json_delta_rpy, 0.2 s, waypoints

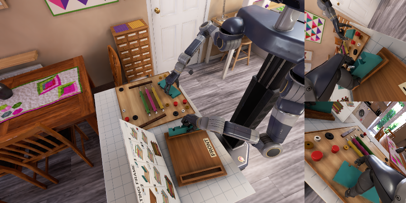R 380 -308 901, 0 0 -100, 97 24 0, 92, tips 15 -6 124, 24 100 126, 6 100 125, -10 40 66, -22 39 60. L 444 34 925, 42 -8 -90, 11 99 -3, 27, tips 15 -26 124, 24 -68 125, 6 -68 125, -10 -40 66, -22 -40 59. Base. Camera 710 421 1715, -14 -64 -76, -94 33 -10

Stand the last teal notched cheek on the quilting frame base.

{"right": {"position": {"x": 0.0, "y": 0.0, "z": -20.0}, "rotation": {"roll": -0.2, "pitch": 0.1, "yaw": -0.1}, "grip": 0.59, "thumb": {"thumb_x": 0.1, "thumb_y": 15.9, "thumb_z": 0.2}, "index": {"index_x": -0.1, "index_y": -13.8, "index_z": 0.2}, "middle": {"middle_x": 0.0, "middle_y": -14.4, "middle_z": 0.0}, "ring": {"ring_x": 0.0, "ring_y": -0.1, "ring_z": 0.0}, "little": {"little_x": 0.5, "little_y": 0.1, "little_z": -0.3}}, "left": {"position": {"x": -0.4, "y": 0.8, "z": -0.3}, "rotation": {"roll": 0.8, "pitch": -0.1, "yaw": 0.2}, "thumb": {"thumb_x": 0.2, "thumb_y": 0.7, "thumb_z": 0.0}, "index": {"index_x": 0.0, "index_y": -0.1, "index_z": 0.0}, "middle": {"middle_x": 0.0, "middle_y": -0.1, "middle_z": 0.0}, "ring": {"ring_x": 0.0, "ring_y": 0.0, "ring_z": -0.4}, "little": {"little_x": 0.3, "little_y": -0.1, "little_z": -0.5}}, "base": {"forward": 0.3, "left": 0.4, "turn_left": 0.0}}
